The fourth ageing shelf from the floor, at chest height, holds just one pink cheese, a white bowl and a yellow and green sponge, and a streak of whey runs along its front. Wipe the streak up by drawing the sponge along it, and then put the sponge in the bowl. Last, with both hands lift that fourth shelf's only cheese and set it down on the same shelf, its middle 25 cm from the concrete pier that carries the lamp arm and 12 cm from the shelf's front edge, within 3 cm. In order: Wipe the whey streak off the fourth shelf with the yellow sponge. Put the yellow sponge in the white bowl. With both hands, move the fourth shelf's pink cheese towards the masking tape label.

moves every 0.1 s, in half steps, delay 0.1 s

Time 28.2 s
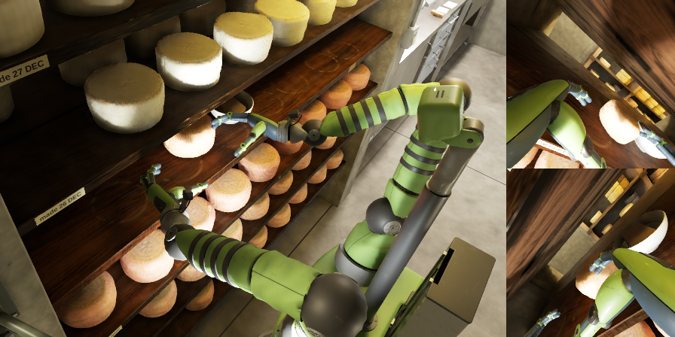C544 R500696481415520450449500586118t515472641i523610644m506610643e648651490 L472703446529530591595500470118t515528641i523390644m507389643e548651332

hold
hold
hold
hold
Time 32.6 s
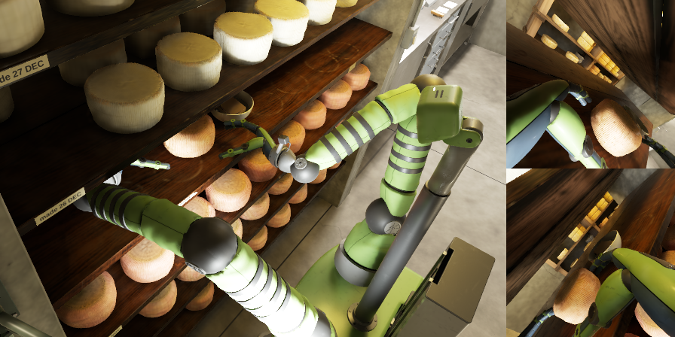C544 R499701485402519509510500600118t515472641i523610644m506610643e627648486 L450706474578528556558502418118t515528641i523390644m507389643e495667370

R451532525500540500500 L518510598502536501500
R431528532502526501500 L554508580
R429520531501514503500 L570504557
R440510525 L567500536
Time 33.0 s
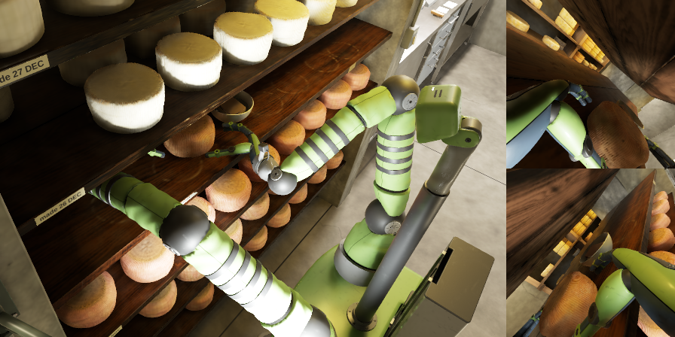C544 R492706490407519531532500595118t515472641i523610644m506610643e608649483 L450707488588528538538503408118t515528641i523390644m507389643e484680387

R461504516 L546500521
L526500511500500500500
R494500504500500500500
R500498500 L506498500
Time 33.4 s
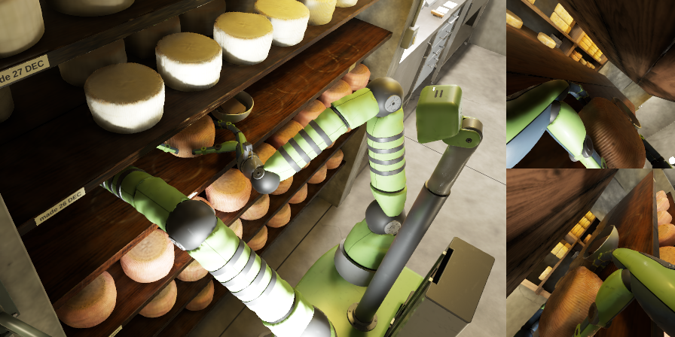C544 R485708493408518534535500594118t515472641i523610644m506610643e600651482 L458708493589528537537504407118t515528641i523389644m507389643e487677388

Li500501500
hold
hold
hold
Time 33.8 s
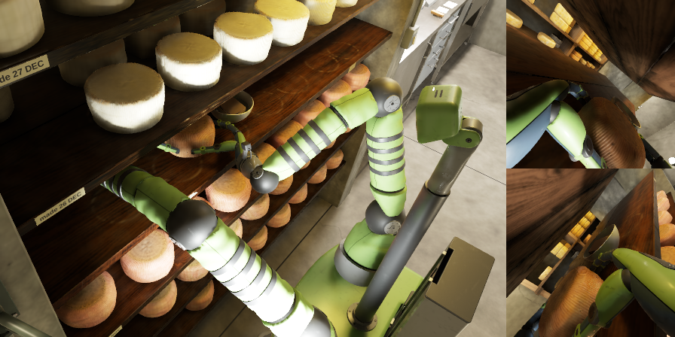C544 R484708494408518534535500594118t515472641i523611644m506610643e599651482 L458708493589528537537503407118t515528641i523389644m507389643e487677388

R504498502 Li500502500
L505496498
hold
R504498500i500499500 Li500502501
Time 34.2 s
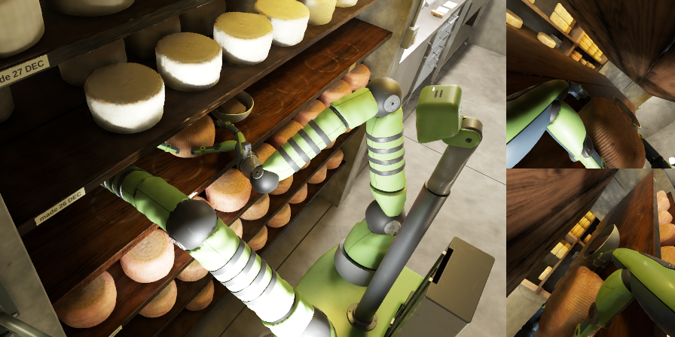C544 R484708494408518534535500594118t515472641i523611644m506610643e600651482 L458708493589528537537503407118t515528641i523389643m507389643e488677388

hold
L504498500
hold
Li500503501
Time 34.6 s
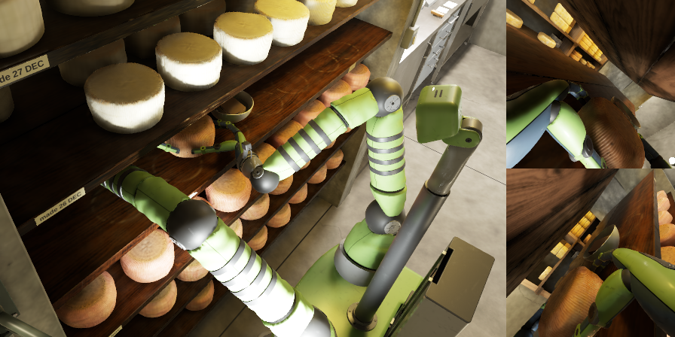C544 R484708494408518534535500594118t515472641i523610644m506610643e600651482 L458708493589528537538503407118t515528641i523388644m507389643e488676387

hold
Li501504501
hold
hold
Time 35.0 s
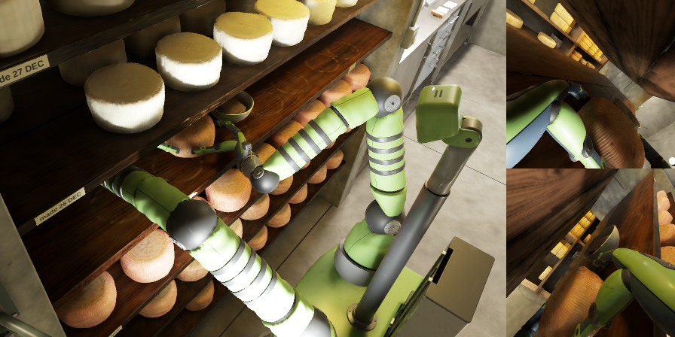C544 R484708494408518534535500594118t515472641i523610644m506610643e600651482 L458708493589528537538503407118t515528641i523389644m507389643e488676387

hold
hold
hold
hold
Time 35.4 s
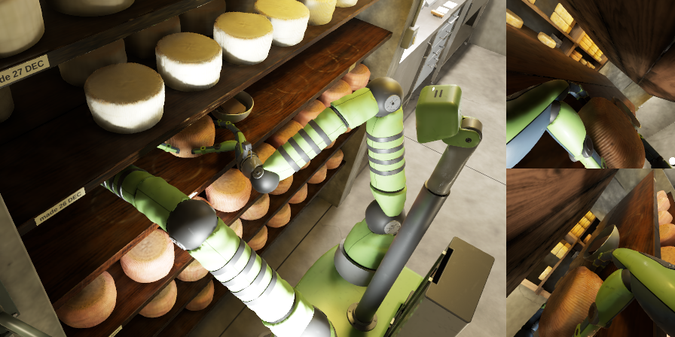C544 R484708494408518534535500594118t515472641i523610644m506610643e600651482 L458708493589528537538503407118t515528641i523389644m507389643e488676387

R498498499t500504501i500495500m500495500 L509498499t500491502i500502500m500505500
R494498500t500504502i500494500 L513498499i500501500
R489498500t500505502i500499500m500495500 L518498499m500505500
R487498499t500507502i500496501m500499500 L522496500t500494502i500506501m500502500
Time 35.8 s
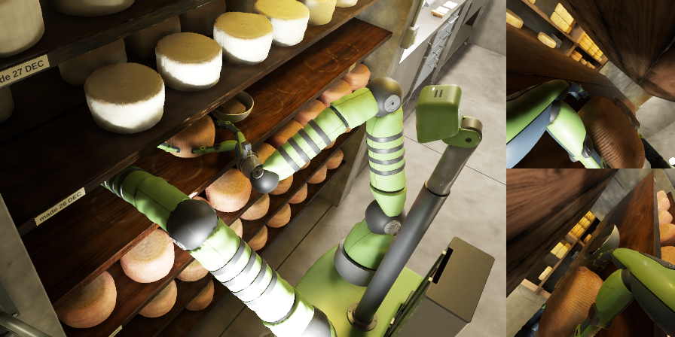C544 R484708494408518534535500594118t515475642i523609643m506607643e599651482 L459708493588528537538503407118t515523642i523388643m506391643e488676387

R486498498t500510503i500493502m500498501 L523498503t501494503i500508502m500504501
R483496500m500496501 L524496504
R486492498t501507502i500491502 L524492504t501494502
R486484498 L524484504
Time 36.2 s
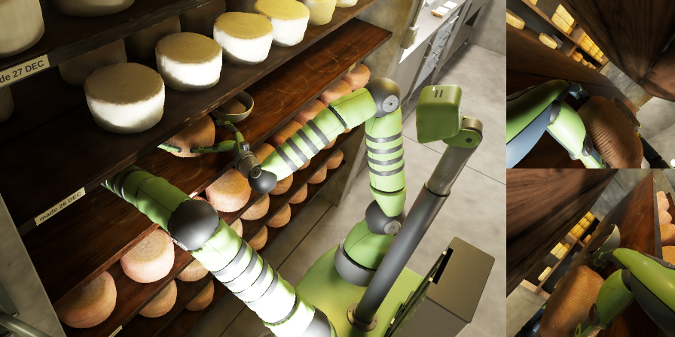C544 R483708494408519535535500593118t514477642i523612643m506610643e598651482 L459708493588528538539503408118t514521643i522386643m506389643e489675386

R487470499t501508503i501491502 L524470504
R489454500 L523454503
R490448498 L523446503
R493450497 L524448504
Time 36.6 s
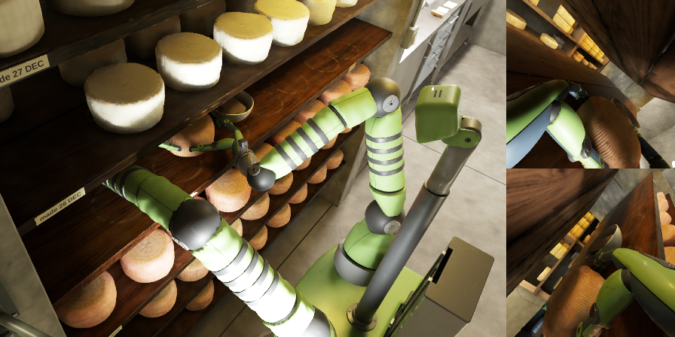C544 R482706494409519535536500593118t512477642i521612642m505610643e599651482 L459706493588528539540502408118t512520643i521386642m505388643e490674386

R493462497 L523462503
hold
hold
hold
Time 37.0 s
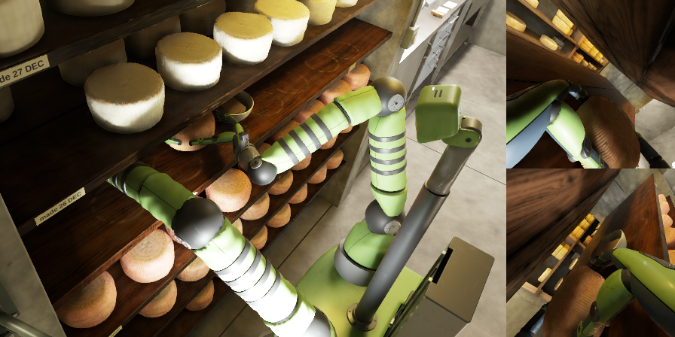C544 R483700494409519536536500593118t511477642i521612642m505611643e602650482 L459700493587529539540503408118t512520643i521385642m505388643e491673386

L523490503
hold
R491492494 L522490500
R485488485502490501500 L516486487503502499500
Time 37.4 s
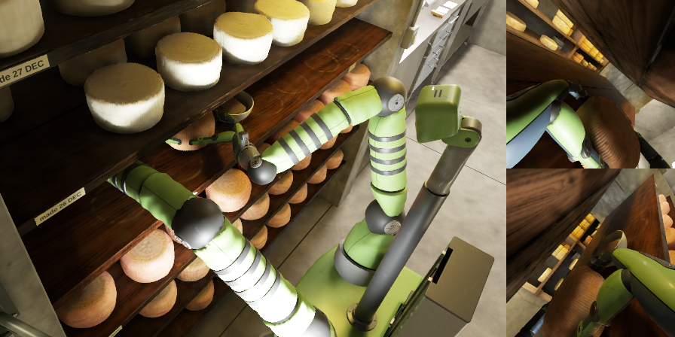C544 R483700494409519536536500593118t511477642i521612642m505611643e602650482 L459700493587529539540503408118t512520643i521385642m505388643e491673386

R476484473502482501500 L507482466503494499500
R461474452501472503500 L495474433503482499500
R450466432501462503500 L485466405504472502500
R439464417501452503500 L477462382504464502500
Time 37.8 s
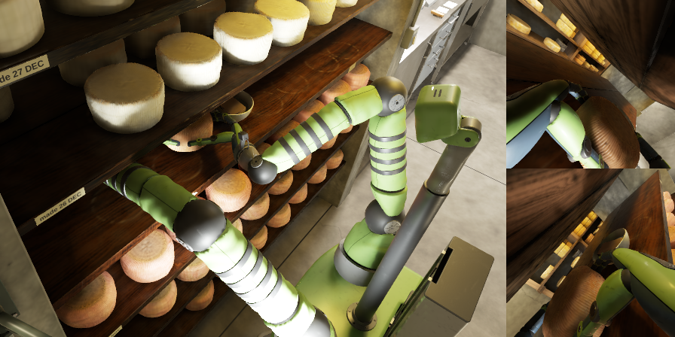C544 R481699491407520531532500595118t511477642i521612642m505611643e602650482 L458699489586528543544502410118t512520643i521385642m505387643e493670381

R434464408502448501500 L473464370502460501500
R428468406501444503500 L472470368502458501500
R426474405501444503500 L472476368502456501500
R426480405501444503500 L473480370502456501500
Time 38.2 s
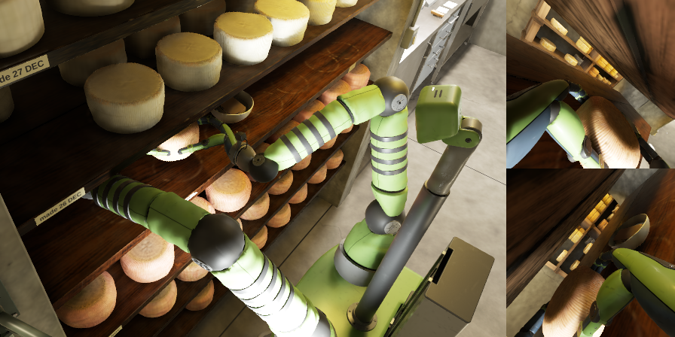C544 R472695478402519509510501600118t511477642i521612642m505611643e603650482 L450695471573528562564503423118t512520643i521385642m505387643e502661365

R425486404501444503500 L476486374502456501500
R425488404501444503500 L477488376502456501500
R423490404501444503500 L478490379502456501500
R423490402501444503500 L477490382502456501500
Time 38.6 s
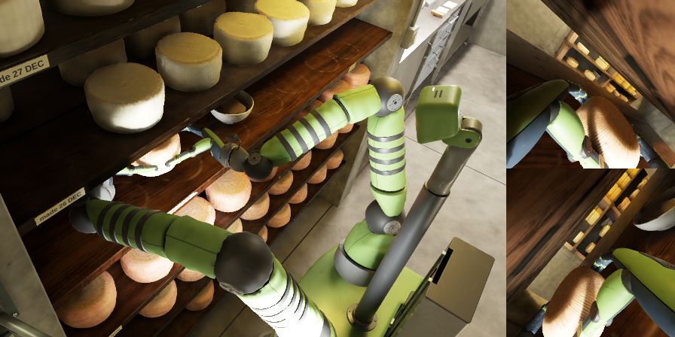C544 R461694464403519483483501599118t511477642i521612642m505611643e600651483 L442694451555528579582503442118t512520643i521385642m505387643e515656352

R422492401501444503500 L478492385502456501500
R420494398501444503500 L477496387502458501500
R420500398501446503500 L477502391501458503500
R427516403501452503500 L477518402501464503500
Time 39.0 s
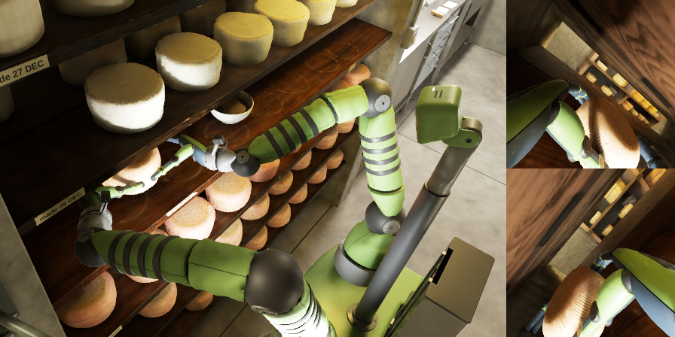C544 R450694450411519459458501591118t511477642i521612642m505611643e593653484 L435694432532528590594503466118t512520643i521385642m505387643e527653342

R437536412501460503500 L480536416501472503500
R451550428501470503500 L487552441502482501500
R466556445499478502500 L493558465502490501500
R481548462 L502550486
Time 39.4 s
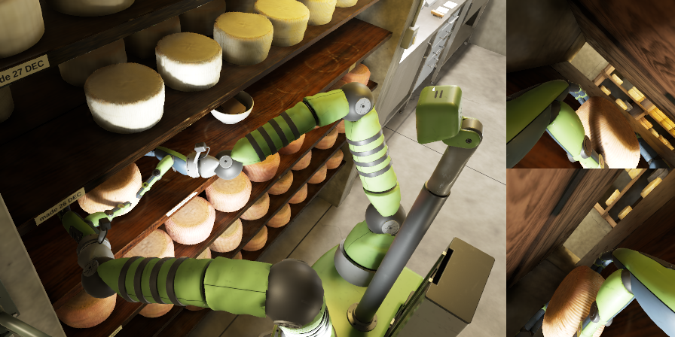C544 R440699437421519442440501580118t512477642i521612642m505611643e582659485 L429699417514528595599503485118t512520643i521386642m505388643e533652338

R493536474 L508540501
R499520480 L511524509
hold
Rt500508502m501494501 Lt500494501i502509502
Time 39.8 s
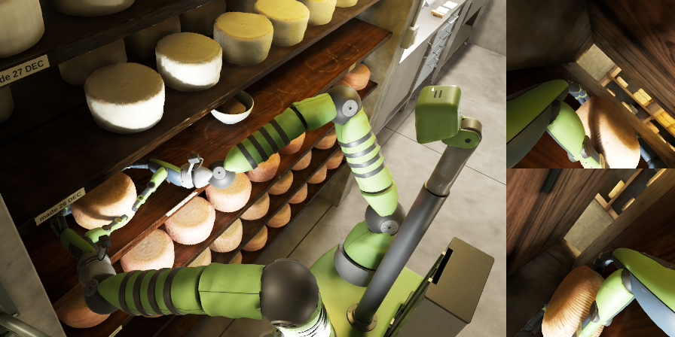C544 R438707434424519438437501578118t513477643i522612642m505611643e576663487 L427707413510528596599503489118t514520643i521385642m505388643e531652338

Lt497495501
hold
Rt497507502
R503496486t498505502i501492502m501495501 L510498513t498497501i501508502m501506501
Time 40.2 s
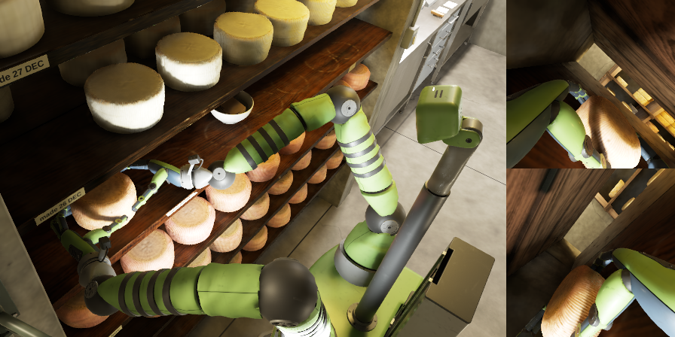C544 R438707434424519438437501578118t515477643i522613642m506611643e576663487 L428707413510528596599502488118t515519643i521384642m505387643e530652339

R509498495t499502501i500497501m500498501 L503498503t500499500i500503501m500502500
R517498507t501500500i500501500m500501500 L497498490t501500500i499500500m499500500
R526498521t501499500 L487496473t501501500i500501500m500500501
R536496534t501497499m500499500 L485496457t501502500i500501500m500501500
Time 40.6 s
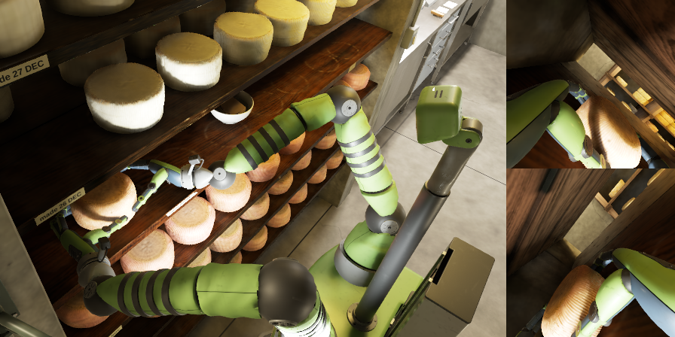C544 R439707434424519438437501577118t514478643i522614642m506613643e576663488 L427707413511528595599503488118t515520643i521384642m505386642e530653339

R553494530t500496498 L507494440t500504499i501501500
R572492510t500496499i500498501 L539492430t500506498i501502501m501502500
R593490478i501497501m500499500 L574488420i502503501
R608486451 L596484414i501503502
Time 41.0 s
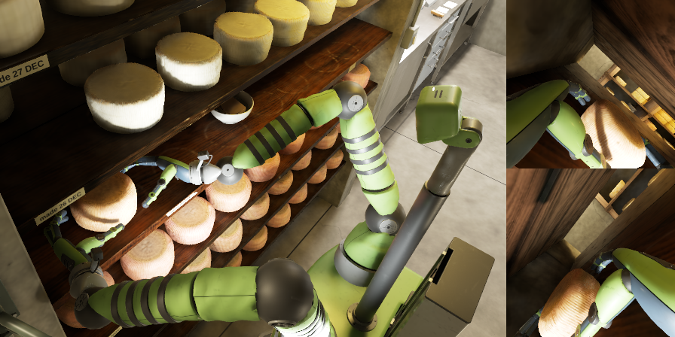C544 R445707438425519437436501577118t515474641i522614642m506612643e582661492 L427707406512528595599503486118t515524642i522385642m505388643e530653338

R618484438502502501500i501498501 L606480414500498500500t500502499i501503501m501501501
R622480433502504501500 L608476415e616492474
R620478439500506500500 L604474419498498499500
R613476445500506500500m500499501 L597474427498498499500
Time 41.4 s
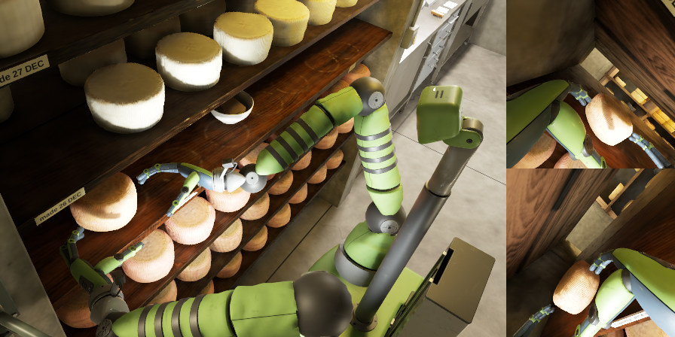C544 R461705430424518437436500577118t515472641i523611644m506611643e592655489 L441704392511527596599504487118t515527641i523389644m506389644e545651332

R594480456500506500500 L580478442
R572484467 L561482456
R544490481 L537488472
L519494486500500500500
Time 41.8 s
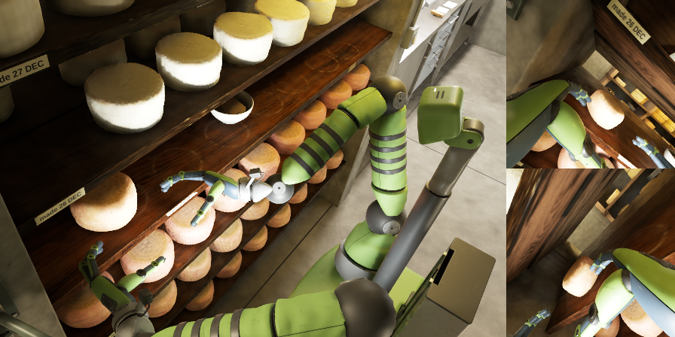C544 R475702423422518440439500579118t515472641i523611644m506611644e603651485 L453701383510528596599503488118t515528641i523390644m506389644e560651331

L508496497
hold
hold
hold
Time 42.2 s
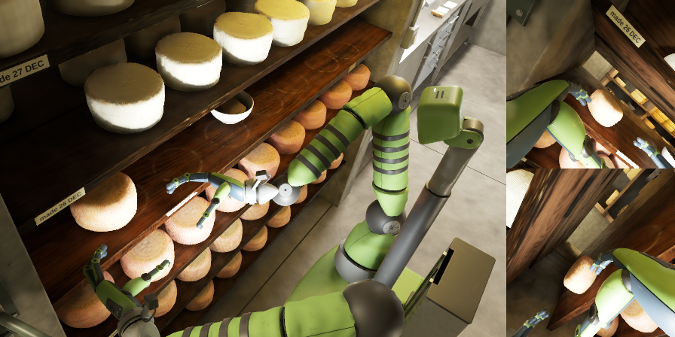C544 R479701421422518440439500579118t515472641i523611644m506610644e605650484 L456701380510528596599503489118t515528641i523390644m506389644e563651331

hold
hold
R503496503 L503498503
hold
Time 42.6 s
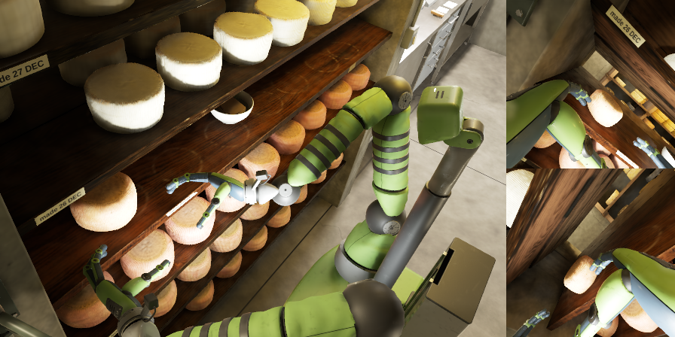C544 R479701421422518440439500579118t515472641i523611644m506610644e605650484 L456701380510528596599503489118t515528641i523390644m506389644e563651331

hold
hold
hold
hold
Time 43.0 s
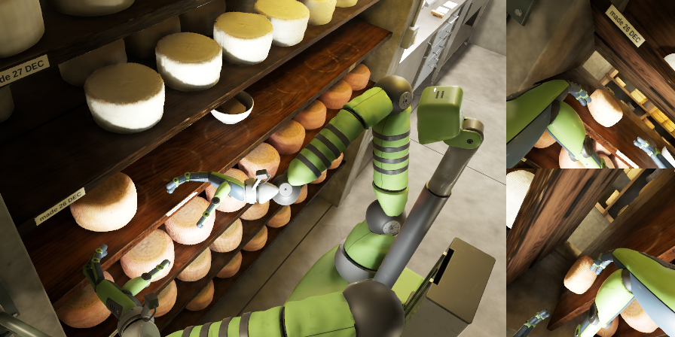C544 R479701421422518440439500579118t515472641i523611644m506610644e605650484 L456701381510528596599503489118t515528641i523390644m506389644e563651331

hold
hold
hold
hold
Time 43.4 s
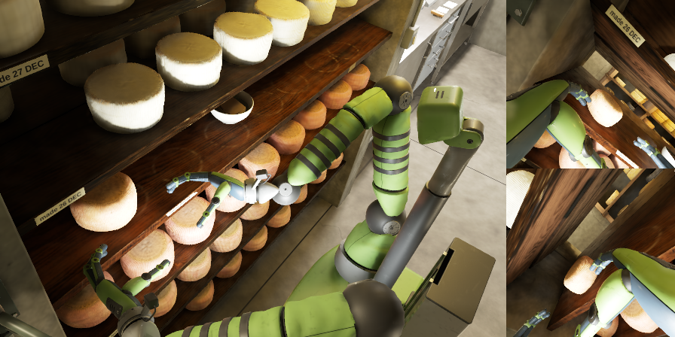C544 R479701421422518440439500579118t515472641i523611644m506610644e605650484 L456701381510528596599503489118t515528641i523390644m506389644e563651331

hold
hold
hold
hold
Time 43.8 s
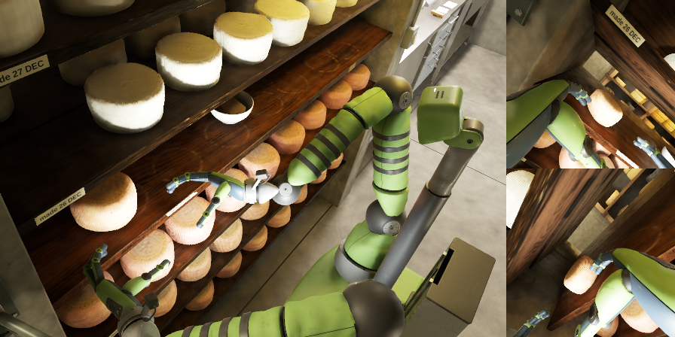C544 R479701421422518440439500579118t515472641i523611644m506610644e605650484 L456701381510528596599503489118t515528641i523390644m506389644e563651331

hold
hold
hold
hold
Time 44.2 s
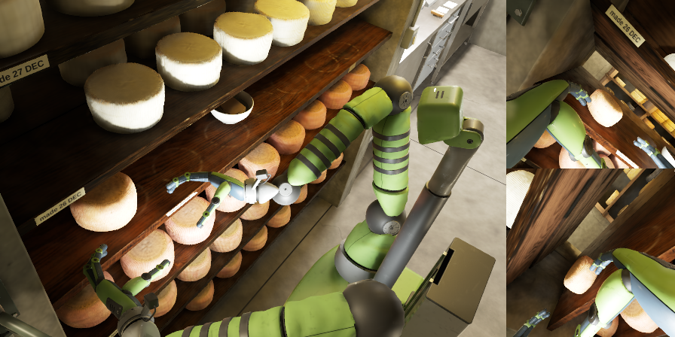C544 R479701421422518440439500579118t515472641i523611644m506610644e605650484 L456701381510528596599503489118t515528641i523390644m506389644e563651331

hold
hold
hold
hold
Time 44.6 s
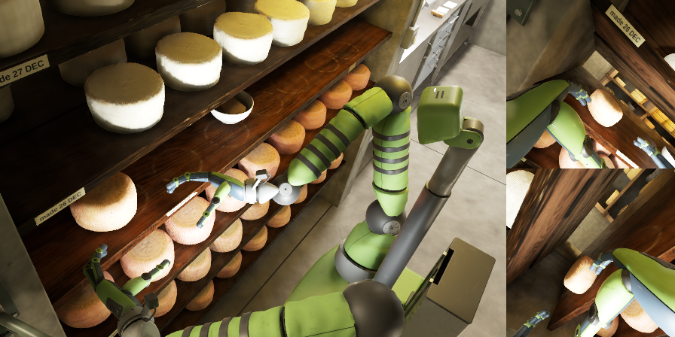C544 R479701421422518440439500579118t515472641i523611644m506610644e605650484 L456701381510528596599503489118t515528641i523390644m506389644e563651331

hold
hold
hold
hold
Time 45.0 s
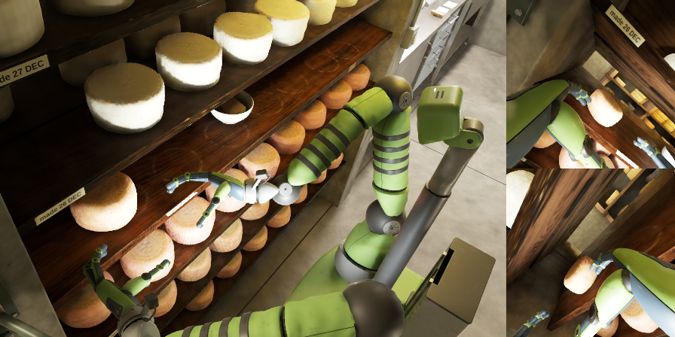C544 R479701421422518440439500579118t515472641i523611644m506610644e605650484 L456701381510528596599503489118t515528641i523390644m506389644e563651331

hold
hold
hold
hold
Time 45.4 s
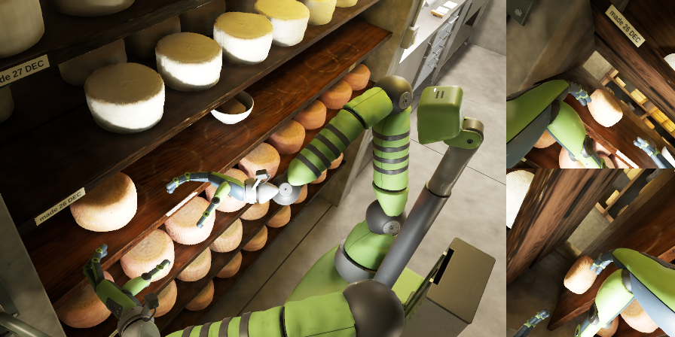C544 R479701421422518440439500579118t515472641i523611644m506610644e605650484 L456701381510528596599503489118t515528641i523390644m506389644e563651331

hold
hold
hold
hold
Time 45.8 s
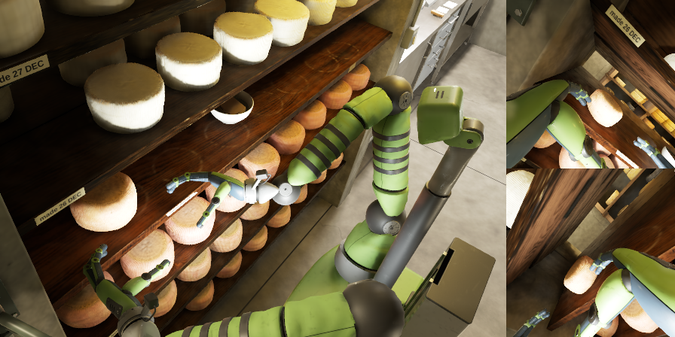C544 R479701421422518440439500579118t515472641i523611644m506610644e605650484 L456701381510528596599503489118t515528641i523390644m506389644e563651331

hold
hold
hold
hold
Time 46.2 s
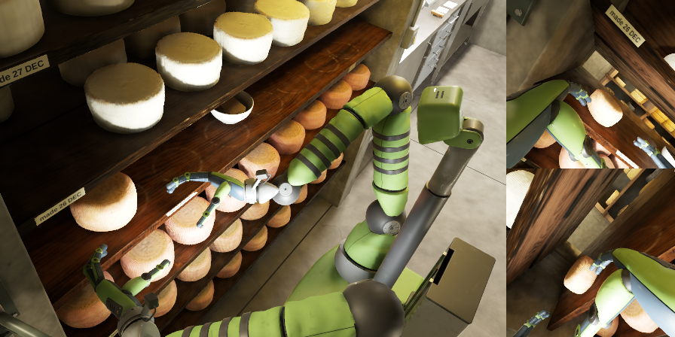C544 R479701421422518440439500579118t515472641i523611644m506610644e605650484 L456701381510528596599503489118t515528641i523390644m506389644e563651331

hold
hold
hold
hold
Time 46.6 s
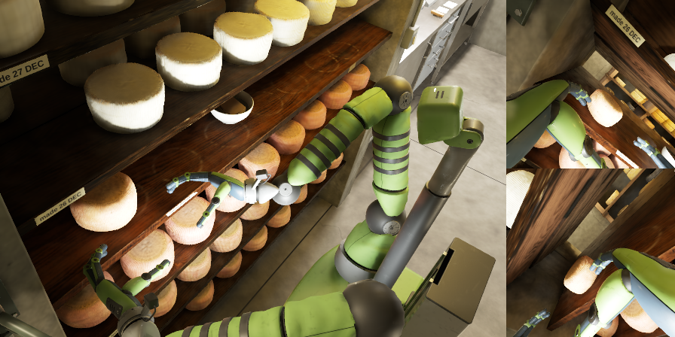C544 R479701421422518440439500579118t515472641i523611644m506610644e605650484 L456701381510528596599503489118t515528641i523390644m506389644e563651331

done
